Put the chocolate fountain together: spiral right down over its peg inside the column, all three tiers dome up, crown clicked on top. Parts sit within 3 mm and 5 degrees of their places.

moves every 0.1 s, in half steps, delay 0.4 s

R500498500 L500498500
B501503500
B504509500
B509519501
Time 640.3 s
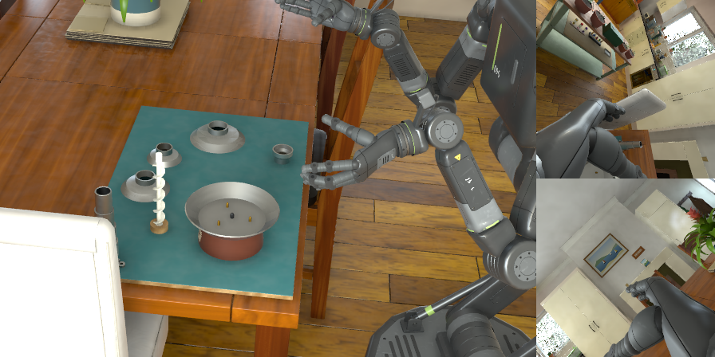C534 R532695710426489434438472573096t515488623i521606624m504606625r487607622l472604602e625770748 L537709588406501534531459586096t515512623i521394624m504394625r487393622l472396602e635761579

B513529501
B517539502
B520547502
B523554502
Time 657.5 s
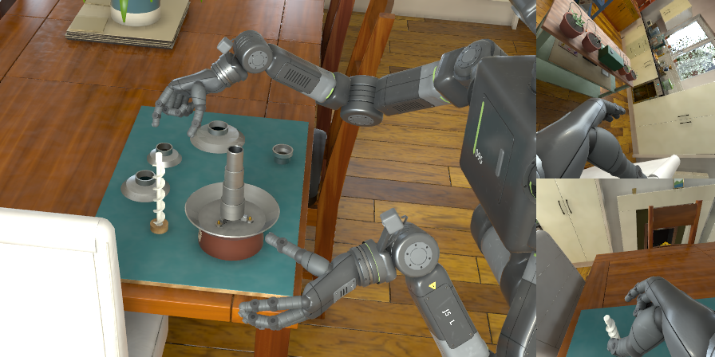C534 R466738644473575439409500541044t516506625i515587626m506543574r490541566l479539559e568739683 L512709497405501531528459587096t515512623i521394624m504394625r487393622l472396602e610761490

hold
hold
hold
R504496499
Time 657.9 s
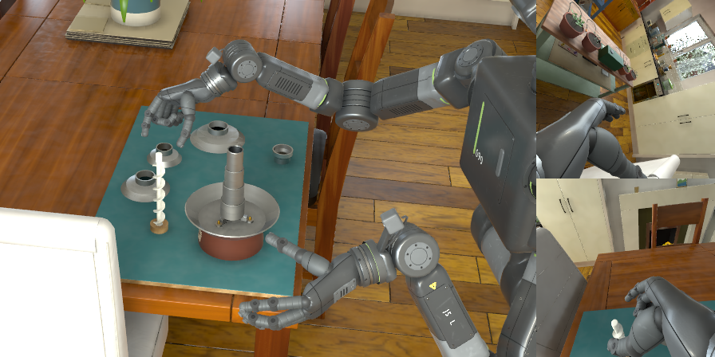C534 R464741641473575440409500541044t516506625i515587626m506543574r490541566l479539559e567740682 L512709497405501532529459587096t515512623i521394624m504394625r487393622l472396602e610761490

hold
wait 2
R499512494t500501500
R496524489t500507500i500494500
R494534482t500510500i500491500
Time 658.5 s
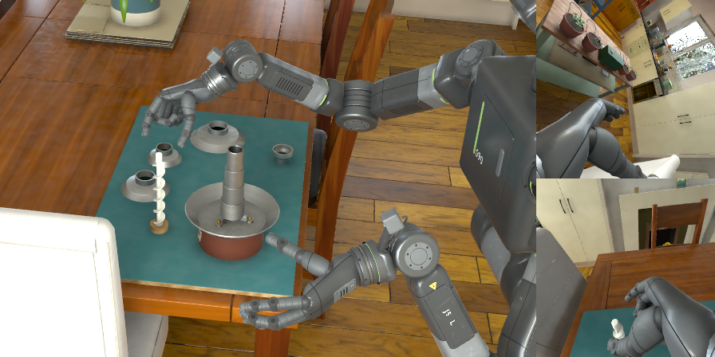C534 R464741641473575440409500541044t516506625i515587626m506543574r490541566l479539559e567740682 L512709497405501532529459587096t515512623i521394624m504394625r487393622l472396602e610761490

R493530484t500510500i500491500
R495526487t499509500i499490500
R498520491t499509500i499488500
R499510494t500509500i500493500
Rt500500499i500495499
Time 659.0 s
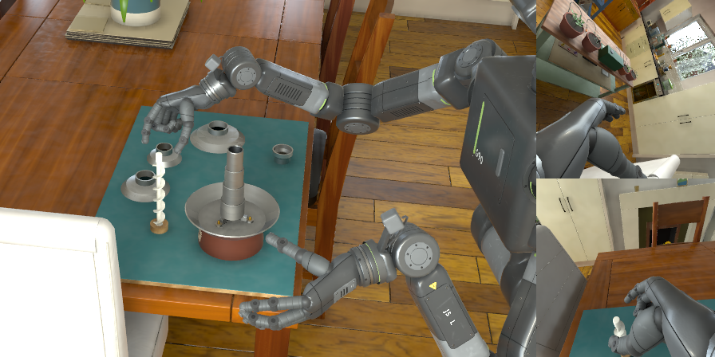C534 R463746639473575440409500541034t516513625i515580626m506543574r490541566l479539559e568742680 L512709497405501531529459587096t515512623i521394624m504394625r487393622l472396602e610761490

Rt500507498i501489497m500500499r500500499l500500499
R502498498t500500499i500498500m500500501r500499500l500500501
Rt501507499i501493499m500500499r500500499l501500500
Rt500501501i500499501m500500501r500500501l500500501
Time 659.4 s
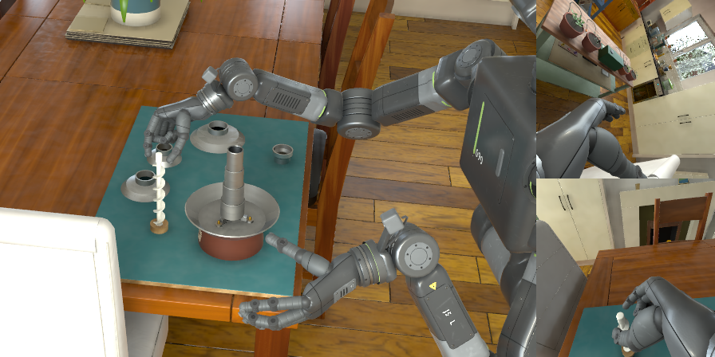C534 R462749637473575440409500541018t515524625i515570626m506543574r490541566l479539559e568743679 L512709497405501532529459587096t515512623i521394624m504394625r487393622l472396602e610761490

Rt500502501i500496500
Rt500502501i500498501
Rt500504500i500496500
Rt500505500i501495500
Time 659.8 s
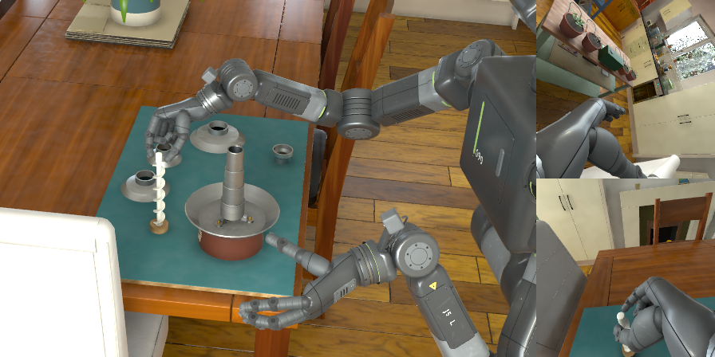C534 R462749637473575440409500541011t515527623i516563625m506543573r490540565l479539559e568743678 L512709497405501532529459587096t515512623i521394624m504394625r487393622l472396602e610761490

Rt500505500i501495500
Rt500504500i501495500
Rt500503499i500497499r500500499
Rt500507498i500493497m500500497r500500497l501500498
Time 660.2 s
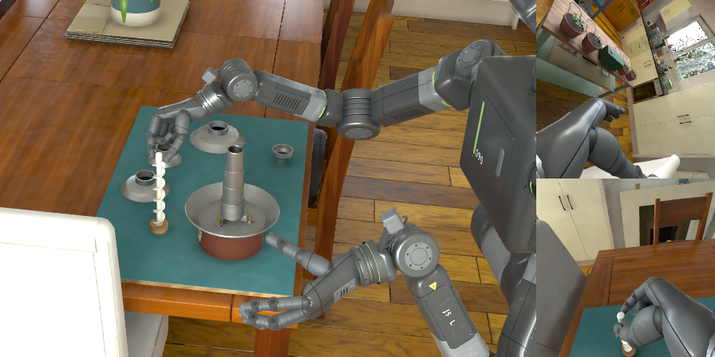C534 R462749637473575440409500541006t515530624i516559626m506543574r490540566l478539560e568743678 L512709497405501532529459587096t515512623i521394624m504394625r487393622l472396602e610761490

R502498500t501508497i501492496
Rt501510497i502490497m500500497r500500497l501500497
Rm500500497r500500497
Rm500500497r500500497l501500498
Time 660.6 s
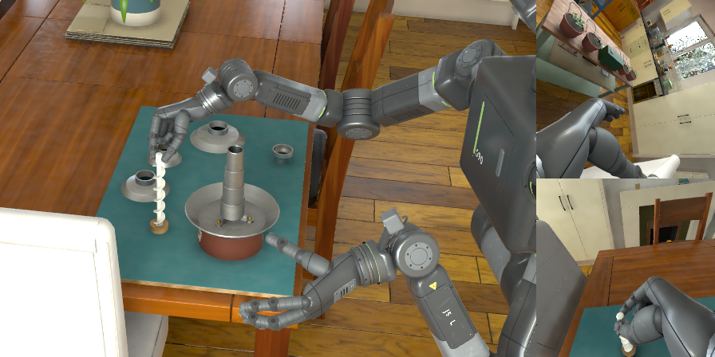C534 R462749637473575440409500541003t515532625i516557626m506543574r490540566l478539560e568743678 L512709497405501532529459587096t515512623i521394624m504394625r487393622l472396602e610761490

Ri501491497m500500497r500500497l501500498
hold
R502494500m500500497r500501497l500500498
R502482500
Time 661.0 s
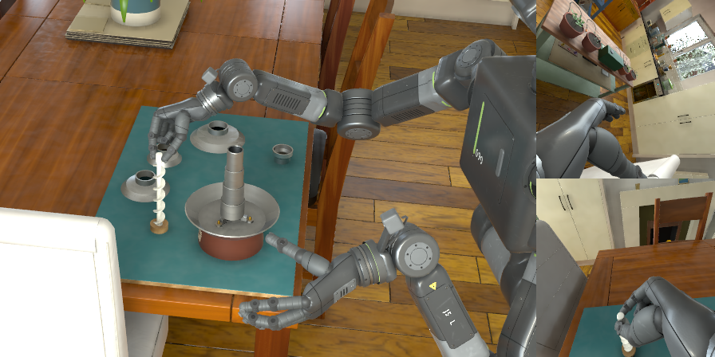C534 R462749637473575440409500541002t515533624i517556626m506543570r490540562l479540556e568743679 L512709497405501532529459587096t515512623i521394624m504394625r487393622l472396602e610761490

R502466500t501509498m500500497r500501497l500500498
R505450503
R511440507m500501498r500501498l500501498e490474516
R523426517
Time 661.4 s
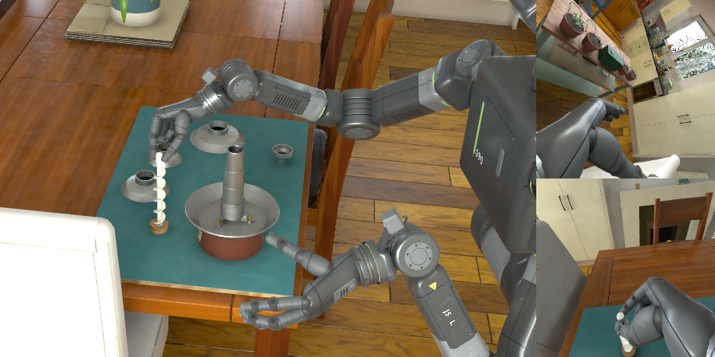C534 R462749637473575440409500541002t515533624i516556626m506544567r490540559l479540554e568743679 L512709497405501532529459587096t515512623i521394624m504394625r487393622l472396602e610761490

R533414526
R545406529m500501499r499502499l500501499
R550402526
R554400523
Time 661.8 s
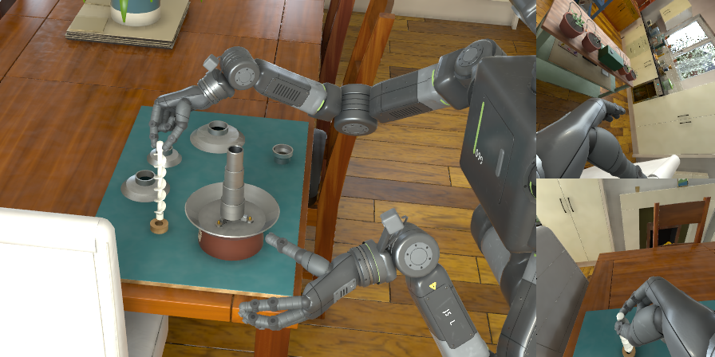C534 R463740638473575440409500541003t515533624i516556626m506544564r490541556l479540552e566738681 L512709497405501532529459587096t515512623i521394624m504394625r487393622l472396602e610761490

R556402517
R559402509500500500500
R563402502
R566404490
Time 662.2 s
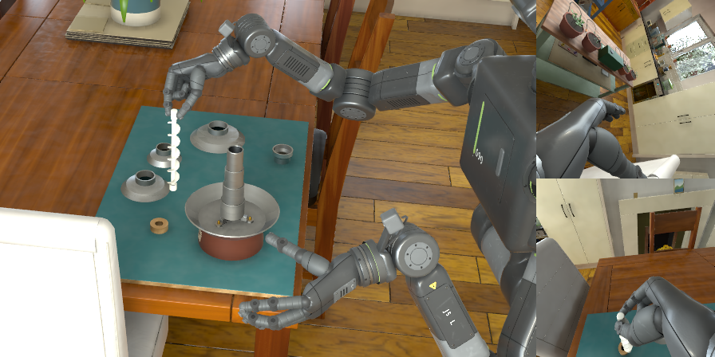C534 R471722643472575440409500542003t515533624i516556626m506546563r490543555l478541551e566732688 L512709498405501532529459587096t515512623i521394624m504394625r487393622l472396602e610761490

R566408478500500500500
R566418462
R565430447500502498500
R557452437e478456497
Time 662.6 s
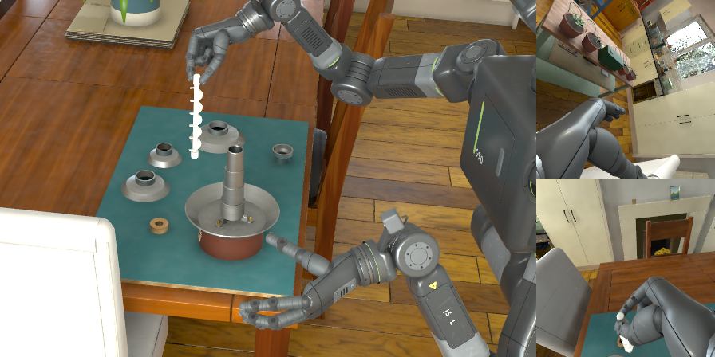C534 R483703645472575440409500542003t515533624i516556626m506546563r490543555l478541551e565725691 L512709498405501532529459587096t515512623i521394624m504394625r487393622l472396602e610761490

R545474438500500500500e491458510
R528500457e505474515
R516512475e508492512
R507512489e508500510
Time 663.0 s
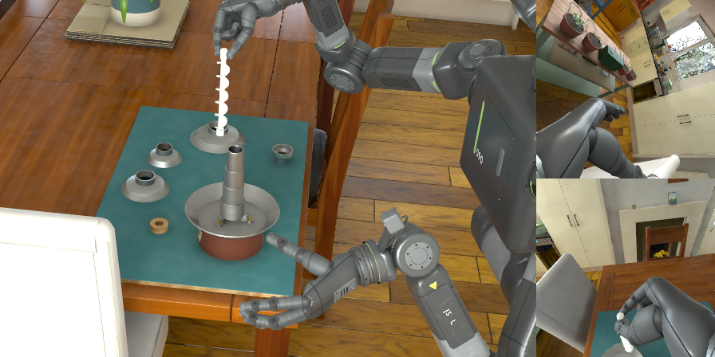C534 R496688637471575440410500543003t515533624i516556626m506546563r490543555l478541551e559716689 L512709498405501531529459587096t515512623i521394624m504394625r487393622l472396602e610761490

hold
hold
hold
R502512500498500498500t502509497
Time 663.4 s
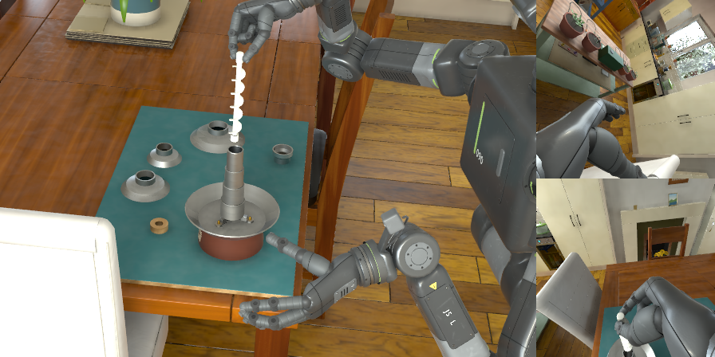C534 R501688629471575441410500543003t515533624i516556626m506546563r490543555l478541551e560713692 L512709497405501532529459587096t515512623i521394624m504394625r487393622l472396602e610761490

R502524500
R502534500
R502530500
R502528500
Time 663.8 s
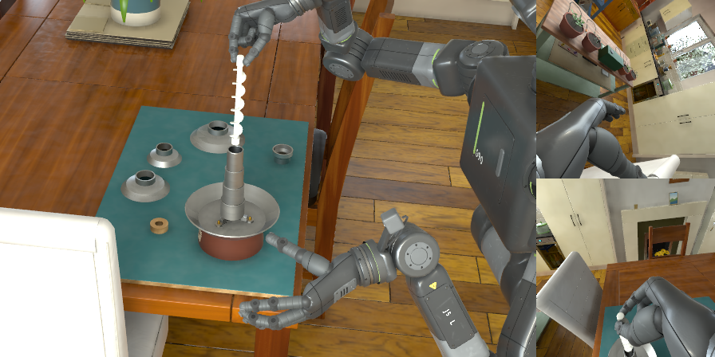C534 R501688629472575440410500543003t515533624i516556626m506546563r490543555l478541551e561713692 L512709497405501532529459587096t515512623i521394624m504394625r487393622l472396602e610761490

R502524500
R502524500
R502522500
R502520498
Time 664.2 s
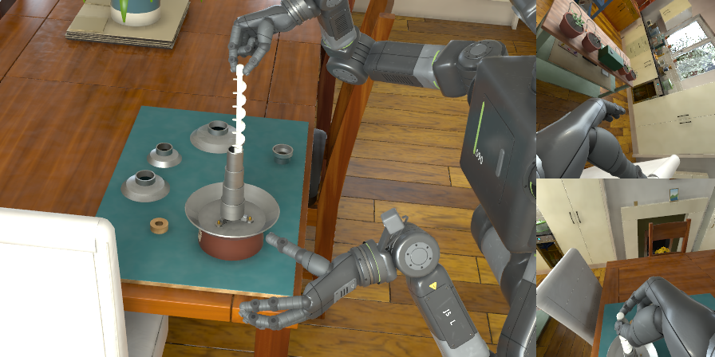C534 R501695629472575440410501543003t516533624i516556626m506546563r490543555l478541551e564717694 L512709498405501532529459587096t515512623i521394624m504394625r487393622l472396602e610761490

R502516498
R500510498
hold
hold
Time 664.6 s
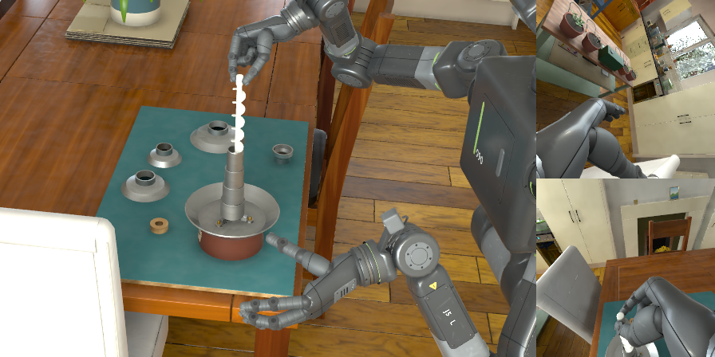C534 R501700630472575440410501543003t515533624i516556626m506546563r490543555l478541551e566720695 L512709497405501532529459587096t515512623i521394624m504394625r487393622l472396602e610761490

hold
R502512498
R500528498
R500550498
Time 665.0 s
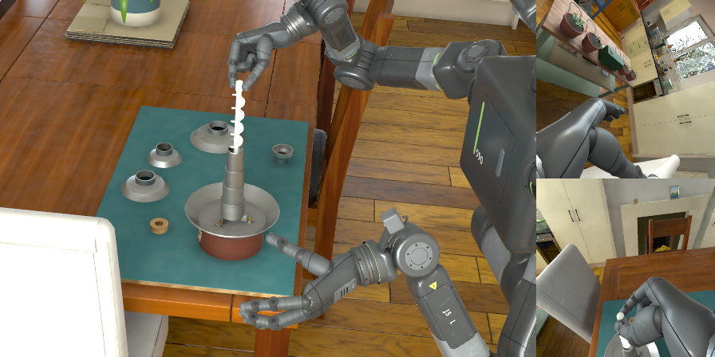C534 R501702629472575440410501543003t515533624i516556626m506546563r490543555l478541551e567721696 L512709497405501532529459587096t515512623i521394624m504394625r487393622l472396602e610761490

R500562500
R502574500
R502574500
R502570498
R500560498
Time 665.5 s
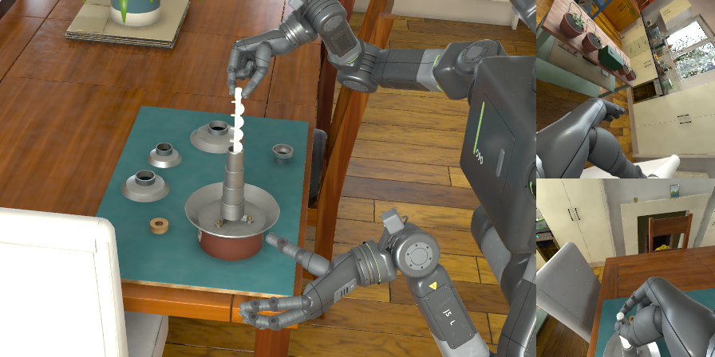C534 R501709629472575440410501543003t515533624i516556626m506546563r490543555l478541551e571726697 L512709497405501532529459587096t515512623i521394624m504394625r487393622l472396602e610761490

R500548498
R500540500
R502532500
R502528500
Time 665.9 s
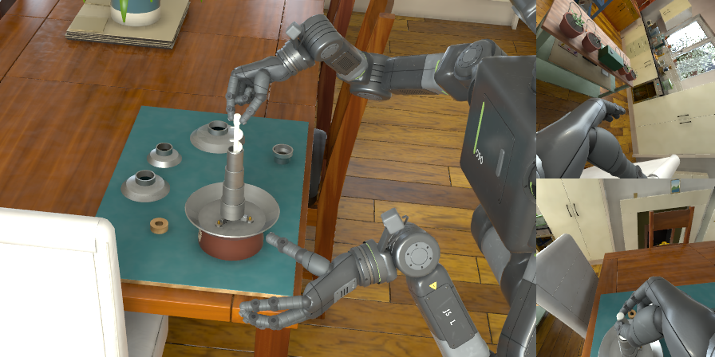C534 R501723629472575440410501543003t515533624i516556626m506546563r490543555l478541551e578732699 L512709498405501532529459587096t515512623i521394624m504394625r487393622l472396602e610761490

R502520498
R500516498
R500510498
hold
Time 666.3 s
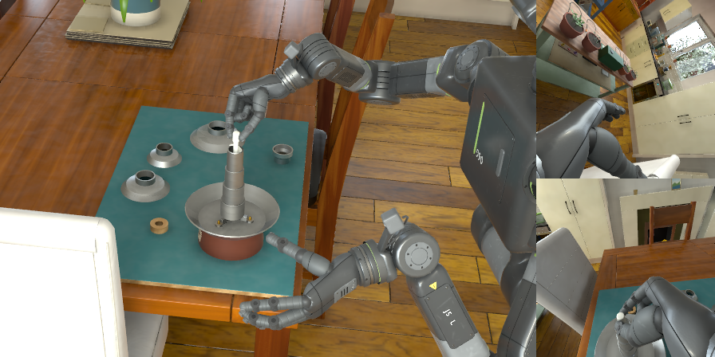C534 R501731629472575440410501543003t515533624i516556626m506546563r490543555l478541551e582735700 L512709497405501532529459587096t515512623i521394624m504394625r487393622l472396602e610761490

hold
Rt501507499i501493498
R500502500t500502499i500498499
Rt500499500i500501500
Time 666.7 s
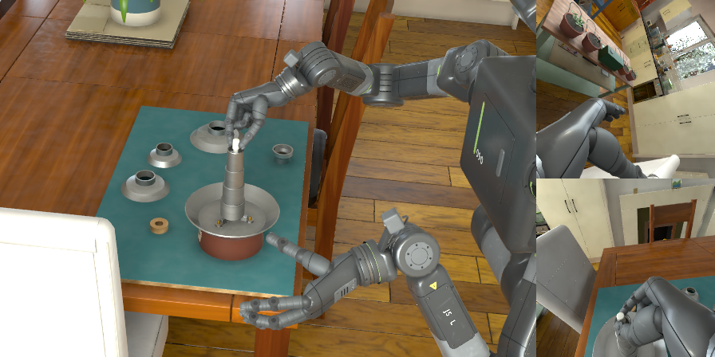C534 R501734629472575440410501543003t516532624i516556626m506546563r490543555l478541551e583736700 L512709497405501532529459587096t515512623i521394624m504394625r487393622l472396602e610761490

Rt500499500i500501500
Rt500498500i500502500
Rt500498500i500502500
Rt500494500i499508500m500500502r500499501l500499501
R502496500t500490500i499513500r500497503
R506484510t500485500i499517500m500499504r500499505l500499504
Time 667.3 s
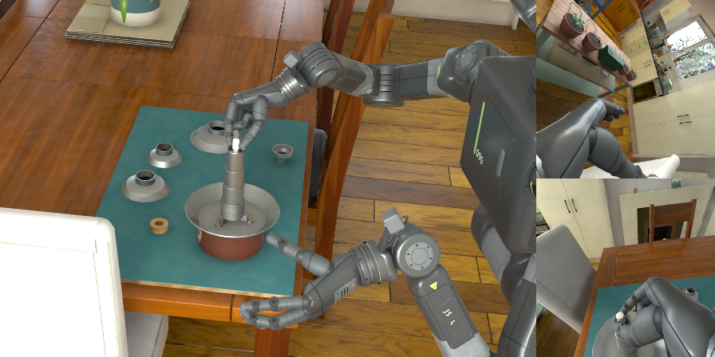C534 R501735629472575440410501543006t516530624i516558626m506546563r490543555l478541551e583736700 L512709497405501532529459587096t515512623i521394624m504394625r487393622l472396602e610761490

R512470521t499483500i499518500m500498507r500499504
R516458530t500482500i500518500m500499508r500499507l501499506e512466527
R517458535500502500500t500482500i500517500r500499505l501499504e516462530
R512470548500506500500t500483500i500517500m500500503r500500504l500500503
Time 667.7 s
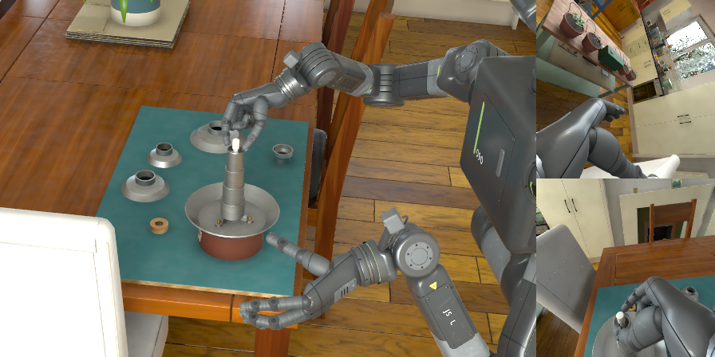C534 R501734630472575440410501543022t516520624i515571626m506545566r490541558l478540552e584735700 L512709497405501532529459587096t515512623i521394624m504394625r487393622l472396602e610761490

R509492561500510500500t500487499i500513499r500500502l500500502
R504514581500514500500t500494499l501500501
R501530597500520500500t500499500
R499540604500526500500
